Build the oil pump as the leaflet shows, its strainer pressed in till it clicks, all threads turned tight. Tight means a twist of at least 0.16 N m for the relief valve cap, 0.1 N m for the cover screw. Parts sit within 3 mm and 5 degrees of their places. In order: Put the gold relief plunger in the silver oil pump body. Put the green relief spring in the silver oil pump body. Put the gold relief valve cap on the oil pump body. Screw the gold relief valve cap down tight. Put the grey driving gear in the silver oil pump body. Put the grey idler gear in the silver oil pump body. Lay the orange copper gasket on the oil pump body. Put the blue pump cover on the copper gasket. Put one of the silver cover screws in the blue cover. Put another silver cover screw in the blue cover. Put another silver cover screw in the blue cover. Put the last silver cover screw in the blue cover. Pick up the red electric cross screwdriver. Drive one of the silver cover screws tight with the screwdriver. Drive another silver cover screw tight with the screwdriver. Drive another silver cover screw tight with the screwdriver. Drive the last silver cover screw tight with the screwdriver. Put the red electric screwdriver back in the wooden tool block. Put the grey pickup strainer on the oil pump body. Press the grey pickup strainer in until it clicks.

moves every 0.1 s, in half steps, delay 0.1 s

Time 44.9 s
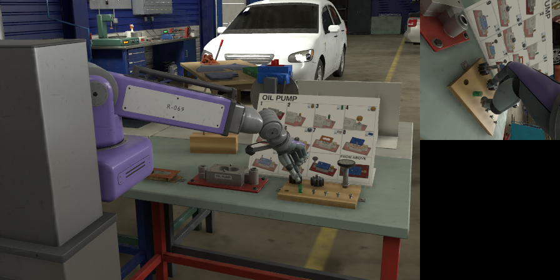C515 R565619587541590487531500595010t515527622i515569623m506536587r491531578l482532570e516565557

hold
hold
R498500499
hold
hold
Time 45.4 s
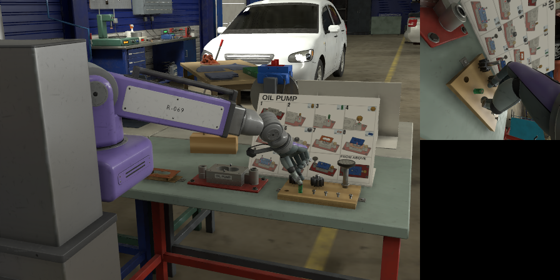C515 R566620587542590485534500594010t515527622i515569623m506536587r491531578l482532570e517566558

hold
R497512501t500503500i501495499
R497524501t500505500i501493499
R497528501501498503500i500495499
R498522499t500504500i500501500
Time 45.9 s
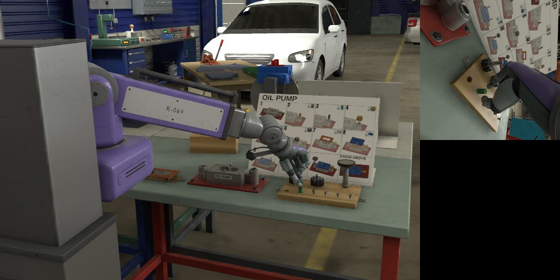C515 R565623587542590485534500594005t515530622i516563622m506536587r491531578l482532570e516568558

Rt500504500i500502500
R498504499t500504500
Rt500504500i500502501
Rt500504500i499502501
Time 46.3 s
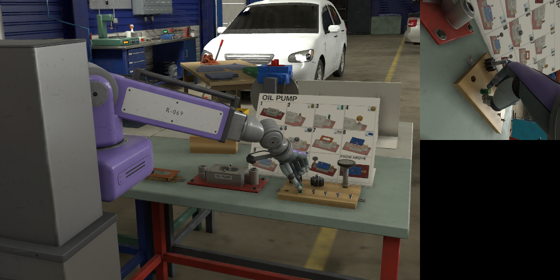C515 R565626587541590486533500594001t515535622i516565622m506536587r491531578l482532570e517570558

Rt500504500
Rt500504500i500497500
Rt500504500i501495499
Rt500504500i501495499
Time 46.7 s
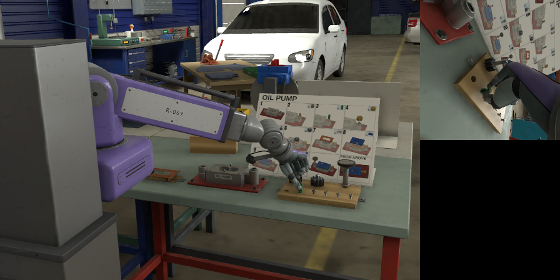C515 R565626587541590486533500594000t515539622i515565623m506536587r491531578l482532570e517570558

Rt500503499i500498500
Rt501509496i501494499m500499498r500499497l501500498
Rt502514494i502488498m500498496r500499496l502499496
Rt501513494i502487497r500499496
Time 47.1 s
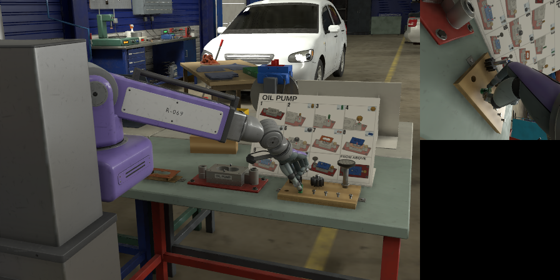C515 R565626587541590486533500594000t516540622i516564622m506536586r491531577l482532569e517570558

Rm501498496r500499496l502499496
Rt501513495i502486497m501498496r500499496l501499496
Rm501498496r500499496l501499496
Rm500498496r500499496l501499496
R500496500t501515494i501488497m500498496r500499496l501500497
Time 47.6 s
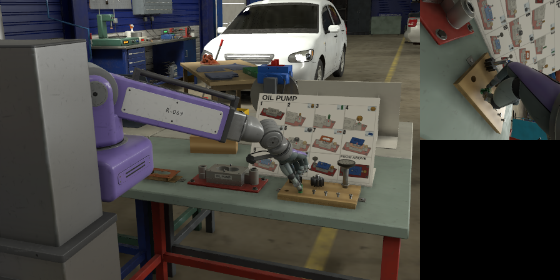C515 R565626587541590486533500594000t516539622i516562622m507535583r492530572l483530563e517570558

R500482500i501489497m500499496r500499496
R497466501500498500500m500499496r500499496l500501498
R490462508501488498500
R480470515501476498500m500499496r500500496l500501498
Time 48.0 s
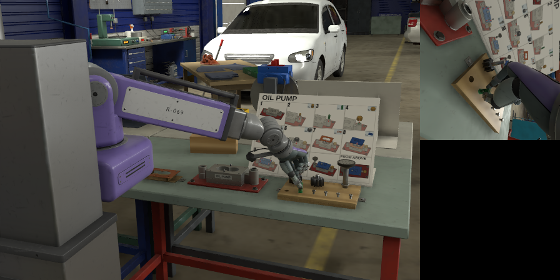C515 R565623587541590486532500595000t516539622i516562622m507534579r492528568l484530559e517568557

R471482521500468500500m500499496
R467490524500462500500
R464494528500460500500t502515494m500499496r500500497
R461492532500460500500m501499496
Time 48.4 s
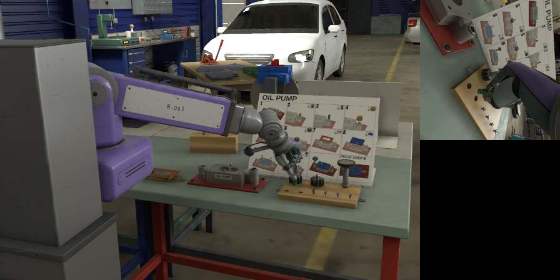C515 R560619591543590493515500599000t515539622i516562622m506533575r492528566l483531557e516564557

R458486534500460500500
R455482535500460500500m500500497
R452478538500460500500
R450476541499460502500
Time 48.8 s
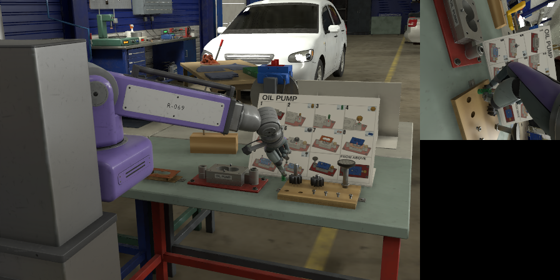C515 R553616597544590505488501599000t516539622i516562622m507532572r492528564l483531557e515563558

R449472543499460502500
R449472543502460501500
R448474544502460501500
R451478544502462501500
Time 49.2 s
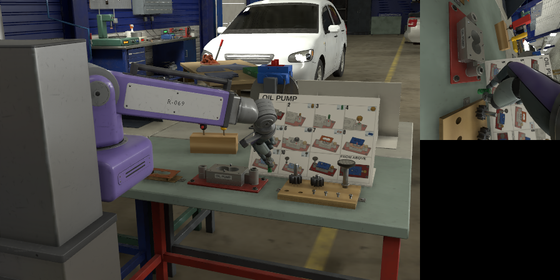C515 R543612606541590515463501593000t516539622i516562622m507532570r492528564l483531557e514559563

R457490538500466500500
R465502530500472500500
R479508517499482502500
R491508506
